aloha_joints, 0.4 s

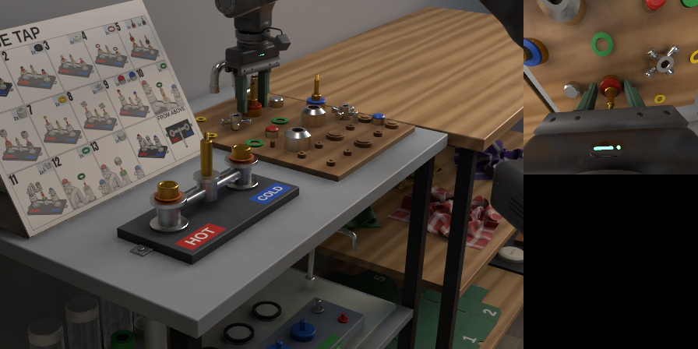R joints -46 66 48 0 66 -167, 578 451 35, 0 0 -100, -55 84 0, 49. Torso joints 476. Base. Camera -925 768 546, 89 -20 -40, -21 -98 1
[-0.809, 1.161, 0.832, 0.003, 1.150, -2.915, 0.44, 0.476, 0.000, 0.000, 0.000]

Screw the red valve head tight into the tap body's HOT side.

[-0.809, 1.172, 0.835, 0.003, 1.134, -2.916, 0.45, 0.476, 0.000, 0.000, 0.000]
